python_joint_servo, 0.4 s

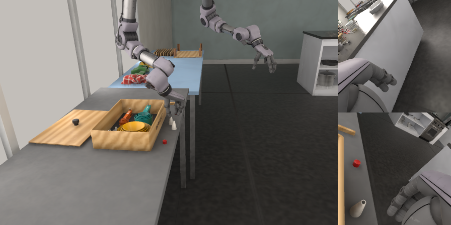R joints -19 4 96 42 -79 -98, 225 -192 83, 0 0 -100, -1 100 0, 26, tips 15 26 125, 22 67 126, 5 68 126, -11 40 66, -27 38 59. L joints -30 31 112 17 -43 16, 331 400 210, 0 0 -100, -100 0 0, 96, tips 15 10 123, 26 -104 125, 5 -104 125, -11 -40 66, -27 -38 59. Torso joints 789. Base. Camera 1106 -953 573, -71 59 -38, 65 76 -4
right.servo_j([-0.334, 0.070, 1.670, 0.727, -1.383, -1.715])
right.gripper.move(0.026)
right.move_thumb(0.015, 0.026, 0.125)
right.move_index(0.022, 0.067, 0.126)
right.move_middle(0.005, 0.068, 0.126)
right.move_ring(-0.011, 0.040, 0.066)
right.move_little(-0.027, 0.038, 0.059)
left.servo_j([-0.527, 0.540, 1.951, 0.300, -0.752, 0.287])
left.gripper.move(0.096)
left.move_thumb(0.015, 0.010, 0.123)
left.move_index(0.026, -0.104, 0.125)
left.move_middle(0.005, -0.104, 0.125)
left.move_ring(-0.011, -0.040, 0.066)
left.move_little(-0.027, -0.038, 0.059)
torso.move(0.789)
base.move(0.000, 0.000, 0.000)

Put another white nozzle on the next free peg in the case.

right.servo_j([-0.294, 0.069, 1.547, 0.739, -1.323, -1.775])
right.move_thumb(0.015, 0.027, 0.125)
right.move_index(0.022, 0.068, 0.126)
right.move_ring(-0.011, 0.040, 0.065)
right.move_little(-0.027, 0.037, 0.059)
left.move_thumb(0.015, 0.011, 0.123)
left.move_index(0.025, -0.104, 0.125)
left.move_middle(0.005, -0.103, 0.125)
